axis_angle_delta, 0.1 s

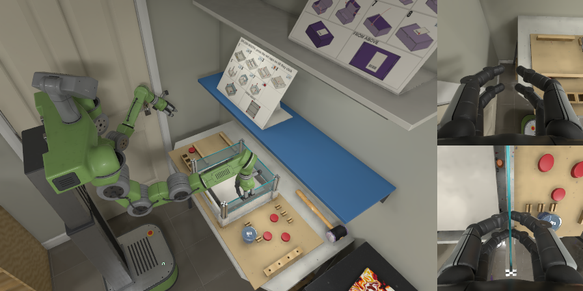R 599 -333 173, 2 -3 -100, 1 -100 3, 0, tips 18 -7 146, 18 6 146, -18 6 146, -18 -7 146. L 542 401 229, 64 0 -77, 1 -100 0, 18, tips 18 17 147, 18 -17 147, -18 -17 146, -18 17 146. Base. Camera 116 -908 1240, 36 62 -70, 86 -51 0

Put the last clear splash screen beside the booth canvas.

right position: 0.0 0.0 0.0; rotation: 0.12 -0.98 -0.18 0.2; thumb: 0.0 -0.1 0.0; index: 0.0 0.1 0.0; middle: 0.0 0.1 0.0; ring: 0.0 -0.1 0.0
left position: 0.0 0.0 0.0; rotation: 0.50 0.87 0.00 0.1; gripper: 1.8; index: 0.0 0.0 0.0; middle: 0.0 0.0 0.0; ring: 0.0 0.1 0.0
base: 0.0 0.0 0.0
